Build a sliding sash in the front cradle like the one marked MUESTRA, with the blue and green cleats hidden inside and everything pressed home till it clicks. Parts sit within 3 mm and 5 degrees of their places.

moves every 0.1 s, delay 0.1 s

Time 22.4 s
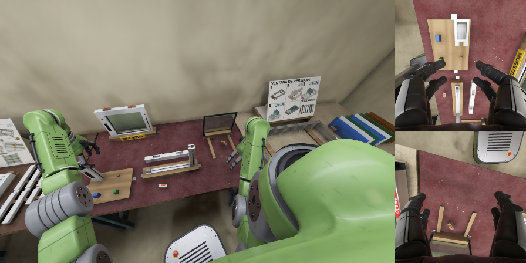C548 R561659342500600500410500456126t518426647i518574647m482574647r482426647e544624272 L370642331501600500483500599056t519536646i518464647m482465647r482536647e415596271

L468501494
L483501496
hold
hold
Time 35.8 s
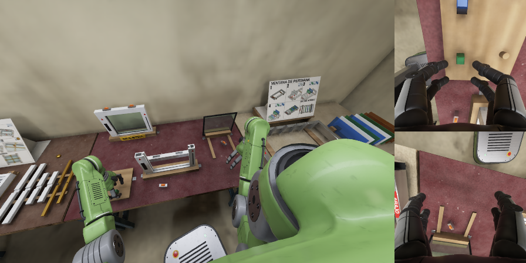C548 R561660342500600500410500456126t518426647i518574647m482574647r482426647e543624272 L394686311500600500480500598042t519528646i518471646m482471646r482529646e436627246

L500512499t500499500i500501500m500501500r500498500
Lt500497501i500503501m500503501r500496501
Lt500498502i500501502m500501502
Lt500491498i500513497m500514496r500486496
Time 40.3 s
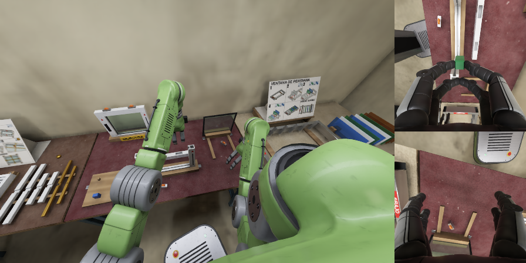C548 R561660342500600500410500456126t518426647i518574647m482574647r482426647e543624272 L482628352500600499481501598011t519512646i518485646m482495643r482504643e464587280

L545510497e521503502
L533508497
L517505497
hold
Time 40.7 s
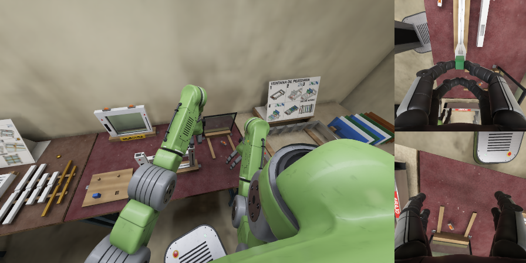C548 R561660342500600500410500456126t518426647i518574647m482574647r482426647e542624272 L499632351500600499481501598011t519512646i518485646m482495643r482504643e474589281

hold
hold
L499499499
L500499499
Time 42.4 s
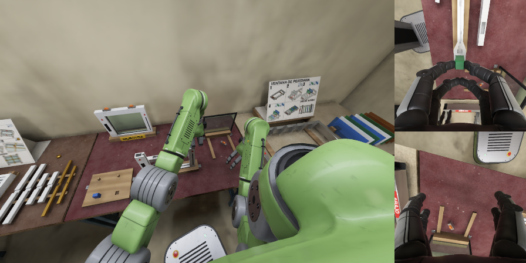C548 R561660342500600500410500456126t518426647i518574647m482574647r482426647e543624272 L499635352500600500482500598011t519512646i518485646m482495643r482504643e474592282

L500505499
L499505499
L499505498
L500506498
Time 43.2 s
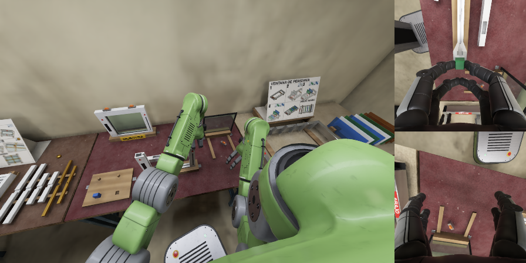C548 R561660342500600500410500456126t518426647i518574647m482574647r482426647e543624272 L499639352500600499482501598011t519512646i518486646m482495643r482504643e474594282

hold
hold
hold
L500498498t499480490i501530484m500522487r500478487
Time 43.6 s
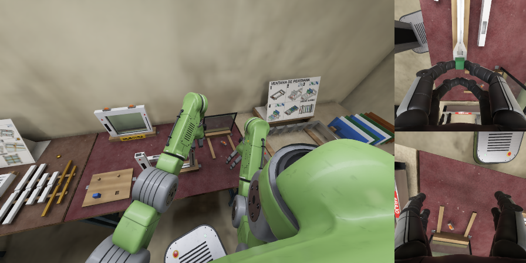C548 R561660342500600500410500456126t518426647i518574647m482574647r482426647e543624272 L499639352500600499482501598011t519512646i518486646m482494643r482504643e474594282

L500498499500500500500t500492497i500513495m500509496r500491496
L500498499t500501500i500500501m500500501r500501500
Lt500501500i500499500m500499500
Lt500501499i500499499m500499499r500501499
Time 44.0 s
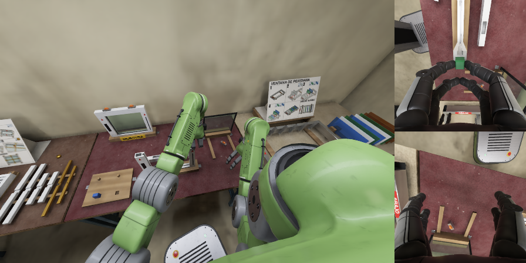C548 R561660342500600500410500456126t518426647i518574647m482574647r482426647e543624272 L500639352500600499482501598014t519514647i518484647m482493644r482506644e474594282

L499496498t500501499i500498499m500498499r500501499
L496485498t500505499i500496499m500494500r500506500
L491475497t500511500i500489500m500486502r500515502
L475473495t500515501i500485501m500480503r500521503
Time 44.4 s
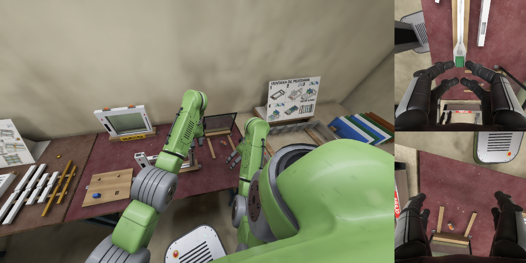C548 R561660342500600500410500456126t518426647i518574647m482574647r482426647e543624272 L498633352500600500482500598025t519520646i518479646m482486644r482513644e473591281

L458479492i500489501m500483503r500518503
L447485490i500495500
L444490489m500495501r500505501
L443492489
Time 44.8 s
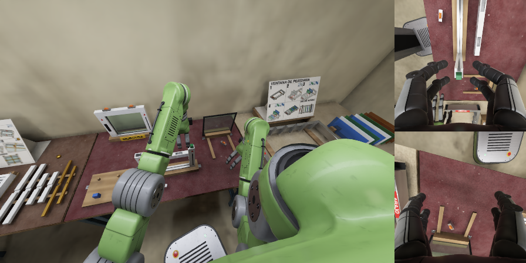C548 R561660342500600500410500456126t518426647i518574647m482574647r482426647e543624272 L478626349501600500482500598046t519531647i518469646m482470647r482530647e463587276

L444492490
L445492490r500501500e477496492
L444493490e477499494
L444494489e477499494
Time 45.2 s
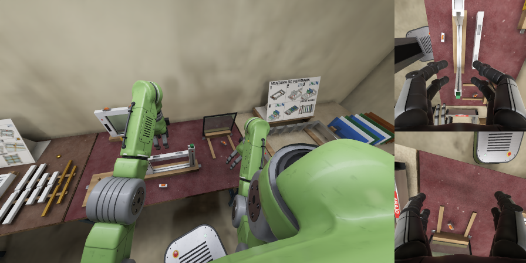C548 R561660342500600500410500456126t518426647i518574647m482574647r482426647e543624272 L458623345501600500482500598046t519531647i518469646m482469647r482531647e456586273

L444495488e478499494
L445500487e478502493
L446507485
L449517482
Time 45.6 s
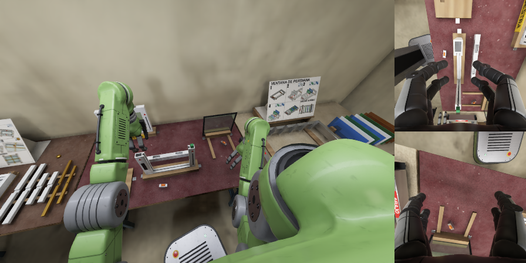C548 R561660342500600500410500456126t518426647i518574647m482574647r482426647e543624272 L435623341501600500482500598046t519531647i518469646m482469647r482531647e446586269

L453524480
L458530479
L462534478
L463536477500499501500
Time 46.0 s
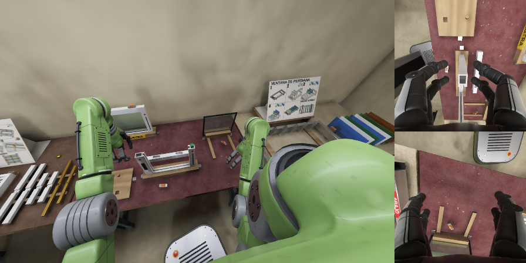C548 R561660342500600500410500456126t518426647i518574647m482574647r482426647e543624272 L416633333500600499482501598046t519531647i518469646m482469647r482531647e439593264

L463536477
L463536478
L463537478
L463536478e490517488
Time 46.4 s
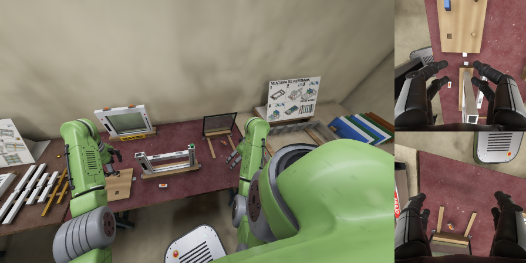C548 R561660342500600500410500456126t518426647i518574647m482574647r482426647e543624272 L398651322500600499481501598047t519531647i518469646m482469647r482531647e433607257

L463536478
L464536478
L464536478
L463535478
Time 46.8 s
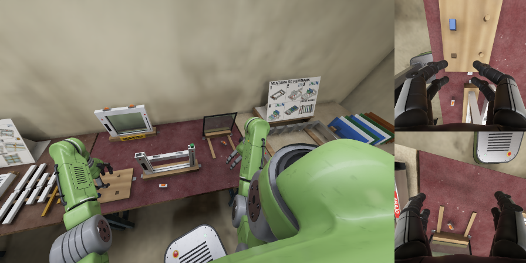C548 R561660342500600500410500456126t518426647i518574647m482574647r482426647e543624272 L385665315500600499481501598047t519531647i518469646m482469647r482531647e430612253

L464534479
L470529482
L478522486
L489511492
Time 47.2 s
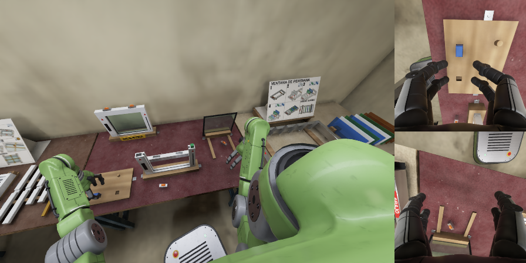C548 R561660342500600500410500456126t518426647i518574647m482574647r482426647e544624272 L370679306501600499481501598047t519531647i518469646m482469647r482531647e424618251

L497503497
hold
hold
hold
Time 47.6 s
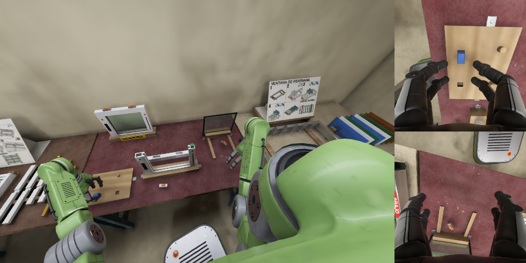C548 R561660342500600500410500456126t518426647i518574647m482574647r482426647e543624272 L369680305500600499481501598047t519531647i518469646m482469647r482531647e423618251

hold
L500499499
hold
L500505500t499495500i500505500m500506500r500495500
L500514500501500499500
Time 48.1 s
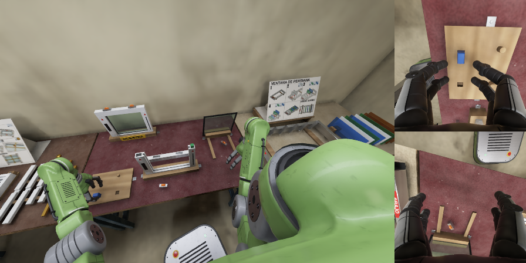C548 R561660342500600500410500456126t518426647i518574647m482574647r482426647e543624272 L369681306500600499481500598045t519530647i518469646m482470647r482530647e423619251

L501521500t500495500m500506500r500494500
L500522500t500495500i500505500m500504500r500495500
L500516500r500496500
L501507499t500494498i500509498m500510497r500491497
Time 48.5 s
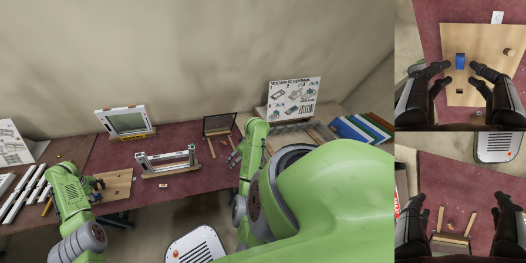C548 R561660342500600500410500456126t518426647i518574647m482574647r482426647e544624272 L369690306501600500481500598032t518523647i518476646m482477647r482524647e423621251

L501501499t500499500i500501500m500501500r500499500
Li500500501
Lt500502501i500498501
Lt500496500i500504500m500504500r500496500
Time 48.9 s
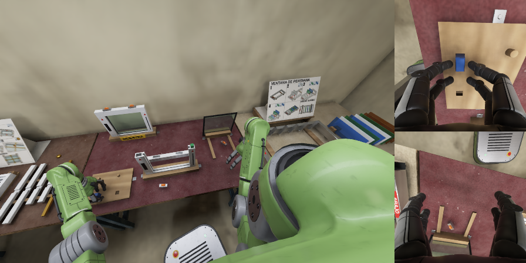C548 R561660342500600500410500456126t518426647i518574647m482574647r482426647e543624272 L369690306501600500481500598029t518522647i518478647m482478647r482522647e423622251

Li500505500r500495500
Lt500495500i500505500m500505500r500495500
Lt500496500i500505500m500505500r500495500
Lt500496500i500505500m500505500r500495500
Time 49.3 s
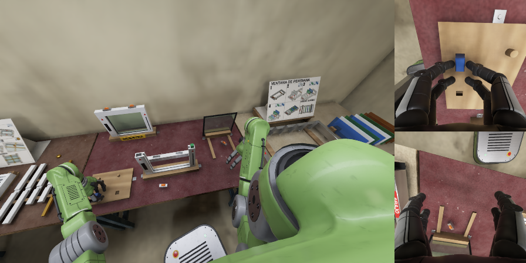C548 R561660342500600500410500456126t518426647i518574647m482574647r482426647e544624272 L369690306501600500481500598019t518517646i518482647m482483647r482517647e423622251

Lt500496500i500505500m500505500r500495500
Lt500499500i500501500m500502500r500498500
Lt500488495i500518492m500517492r500483492
Lt500476488i500534480m500532481r500468481
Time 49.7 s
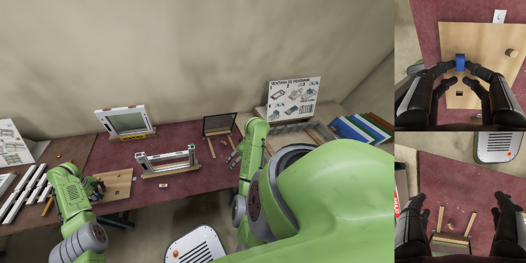C548 R561660342500600500410500456126t518426647i518574647m482574647r482426647e543624272 L369690306501600500481500598015t518515647i518484647m482488646r482512646e423622251

Lt500470482i500541472m500536474r500464474
Lt500472483i500539474m500530478r500470478
Lt500472484i500540475m500531479r500469479
hold
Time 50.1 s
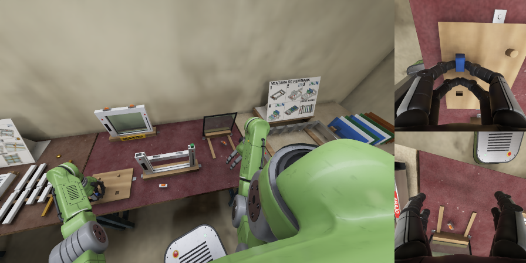C548 R561660342500600500410500456126t518426647i518574647m482574647r482426647e544624272 L369690306501600500481500598010t518512646i518486646m482495643r482505643e423622251

Lt500472484i500541473m500531478r500469478
hold
L501491500
L502477500
L507463505i500540474m500531479r500469479
L515455512
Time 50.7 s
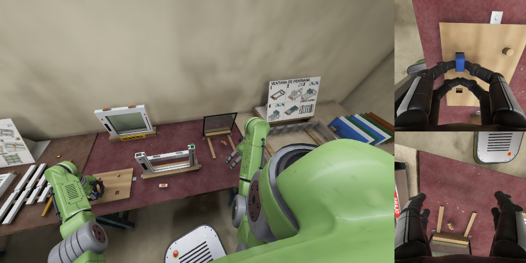C548 R561660342500600500410500456126t518426647i518574647m482574647r482426647e544624272 L370686306501600500481500598010t518512646i518486646m482496643r482505643e423620251

L523452518
L528454522
L530456524
L530457524
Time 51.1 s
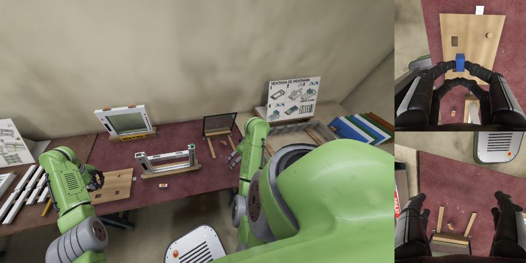C548 R561660342500600500410500456126t518426647i518574647m482574647r482426647e543624272 L379665314500600501481499598010t518512646i518486646m482496643r482505643e427612255

L530457524
L530456524
L530456524
L530456524t500473485i500540475m500530480r500470480
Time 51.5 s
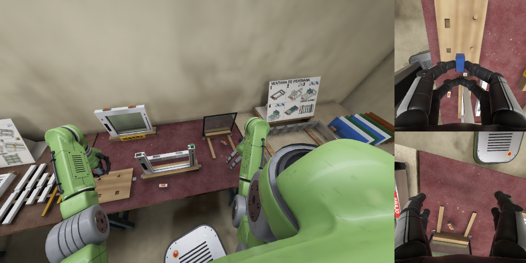C548 R561660342500600500410500456126t518426647i518574647m482574647r482426647e543624272 L390649323500600500481500598010t518512646i518486646m482496643r482505643e429605259

L531457524
L531458524
L535463521
L543472518
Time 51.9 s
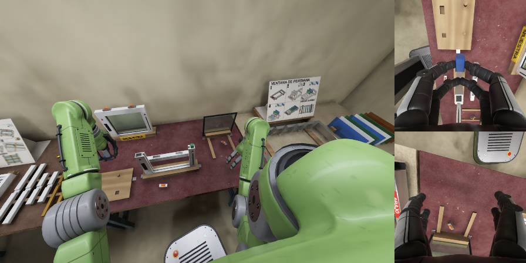C548 R561660342500600500410500456126t518426647i518574647m482574647r482426647e543624272 L405629335500600500481500598010t518512646i518486646m482496643r482505643e434589268

L549487511
L552504504500499500500
L548514498
L538517495
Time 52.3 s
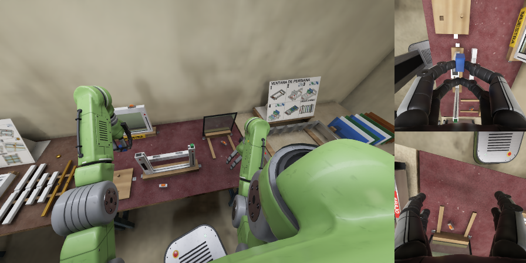C548 R561660342500600500410500456126t518426647i518574647m482574647r482426647e543624272 L425626340500600500480500598010t518512646i518486646m482496643r482505643e442591268

L523513495
L509507497
L501501499
hold
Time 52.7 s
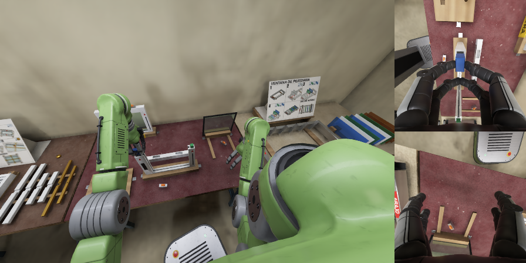C548 R561660342500600500410500456126t518426647i518574647m482574647r482426647e543624272 L433631339500600500480500598010t518512646i518486646m482496643r482505643e445594267

hold
hold
hold
L500501498
L499504499
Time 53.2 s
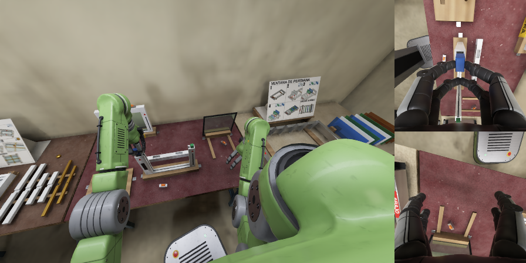C548 R561660342500600500410500456126t518426647i518574647m482574647r482426647e543624272 L434631339500600500480500598010t518512646i518486646m482496643r482505643e445594267

L499505499
L499504499
L500504498
L500505498
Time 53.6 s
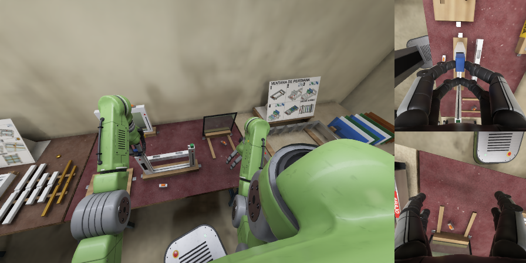C548 R561660342500600500410500456126t518426647i518574647m482574647r482426647e543624272 L433633339500600500480500598010t518512646i518486646m482496643r482505643e445596267

L500506498
L500505499
L500505499
L500505499
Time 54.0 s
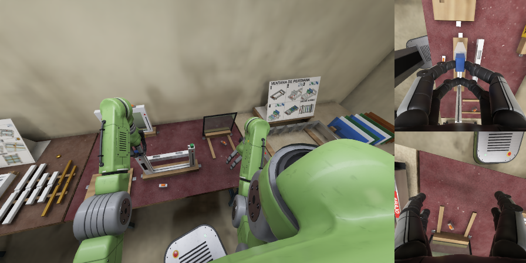C548 R561660342500600500410500456126t518426647i518574647m482574647r482426647e543624272 L433635339500600500480500598010t518512646i518486646m482496643r482505643e445597267

L500506498
L500505498
L500505498
L500505499
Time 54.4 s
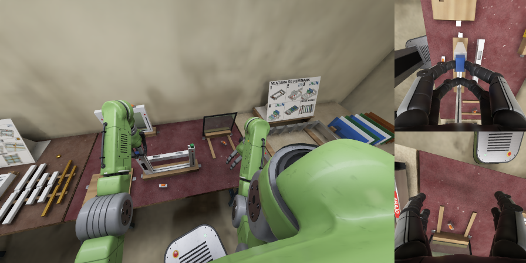C548 R561660342500600500410500456126t518426647i518574647m482574647r482426647e543624272 L433638339500600500480500598010t518512646i518486646m482496643r482505643e445600266

L500505499
L500499499
hold
hold
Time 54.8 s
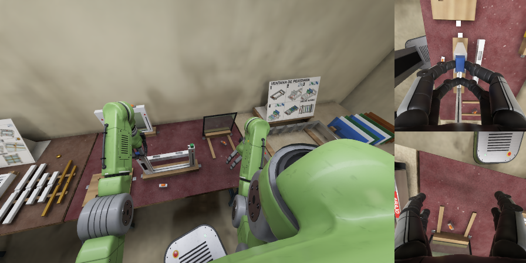C548 R561660342500600500410500456126t518426647i518574647m482574647r482426647e543624272 L433639339500600500480500598010t518512646i518486646m482496643r482505643e445600267

hold
hold
hold
R499499500 Lt500475486i500538477m500529481r500471481
R491496510500498500500t500506500i500494500m500494500r500506500 Lt500487494i500520491m500515492r500485492
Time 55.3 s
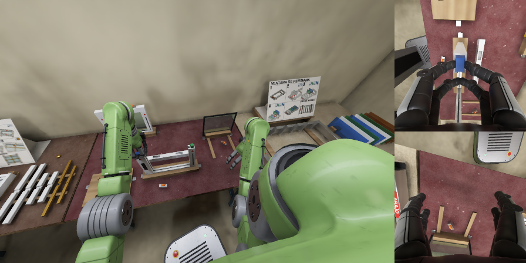C548 R561660342500600500410500456126t518426647i518574647m482574647r482426647e543624272 L433639339500600500480500598010t518512646i518486646m482496643r482505643e445600267

R482493522500495500500t500512500i500489500m500489500r500511500 L500498499t500501500i500501500m500501500r500499500
R473490534500493500500t500511500i500489500m500489500r500511500e500484527 Li500499500m500499500r500501500e500493501
R468489540500491500500t500509499i500490499m500490499r500510499 Lt500501500i500499500m500499500r500501500
R466487543501490500500t500506500i500489500m500489500r500511500 Lt500501499i500499499m500499499r500501499
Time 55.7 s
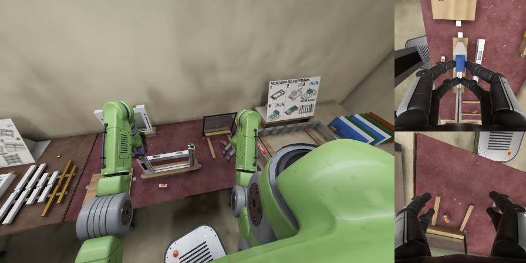C548 R552657353500600499414500449108t518438647i518562647m482562647r482438647e543621280 L433638339500600500480500598015t518515646i518484647m482493644r482507644e445600267

R465487543501490500500t500505500i500489500m500489500r500511500e493484539 L499497498t500503500i500498500m500498500r500502500e500501501
R465486542501489501500t500505500i500488500m500488500r500512500 L498488498t500510500i500491500m500487501r500512501
R465486542502489501500t500507500i500489500m500489500r500511500 L494480496t500512500i500487500m500481502r500518502
R462488538502489501500t500508500i500489500m500489500r500511500 L481480492499501500500t500509500i500491500m500483502r500516502
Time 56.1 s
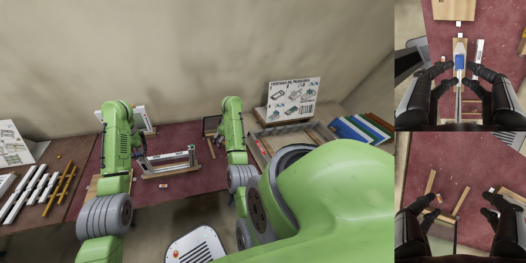C548 R538653371500600498423499437087t518446647i518548647m482548647r482452647e541614296 L433636339500600500480500598027t518522646i518479646m482486644r482514644e445600266

R457488532502488500500t500508500i500488500m500488500r500512500 L467485488t500504501r500511502
R450490521501488500500t500509500i500488500m500488500r500512500 L458494485m500495501
R445492509501488500500t500509500i500495500m500495500r500505500 L454501482
R444495496502488501500t500509500i500495500m500495500r500505500 L454504482
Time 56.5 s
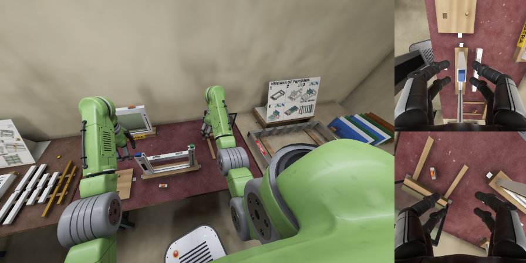C549 R516649383501600499436500423060t518458647i518534647m482534647r482466647e531608311 L417632333500600499481501598040t518528647i518472646m482473646r482528647e439594263

R445497486502487501500t500511500 L454505482
R447500481501487501500t500507499i500486497m500486497r500514497 L455504483500500501500
R448501479500488501500t500501500i500499500m500499500r500501500 L457504484m500499500
R450505475500488501500t500503500i500498500m500498500r500502500 L465504487
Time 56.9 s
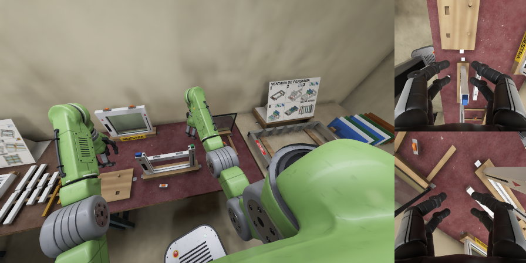C548 R496649378501600500449501414043t518468646i518526646m482526646r482474646e525608310 L400634327500600499481501598040t518528647i518472646m482472646r482528647e434594262

R453510471500488500500t500502500i500505501m500505501r500495501 L475503490
R460516465500488500500t500502500 L487501494
R467520460500488501500
R473524457499488501500
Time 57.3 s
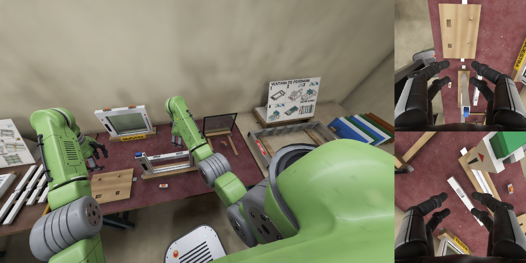C549 R476655363501600501467501405045t518469646i518530646m482530646r482470646e517614301 L391635324500600499481501598040t518528647i518472646m482472646r482528647e429595261

R477526456499488501500i500501500m500501500
R479527456500488501500
R479528455500489500500
R479528455499490500500
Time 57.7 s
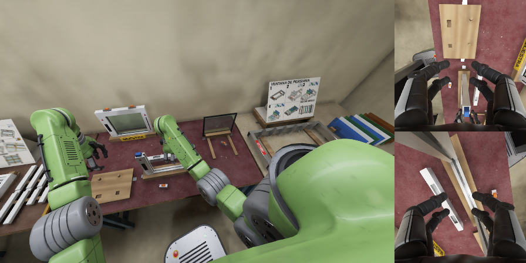C548 R466667345501600501484501401046t518469647i518531646m482531646r482470646e517623290 L391635324500600499481501598040t518528647i518472646m482472646r482528647e429595261

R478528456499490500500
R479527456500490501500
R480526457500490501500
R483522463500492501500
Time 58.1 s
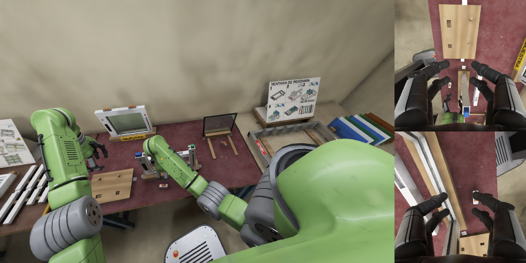C548 R458677328501600501497501400046t518469647i518531646m482531646r482470646e518628283 L391635324500600499481501598040t518528647i518472646m482472646r482528647e429595261

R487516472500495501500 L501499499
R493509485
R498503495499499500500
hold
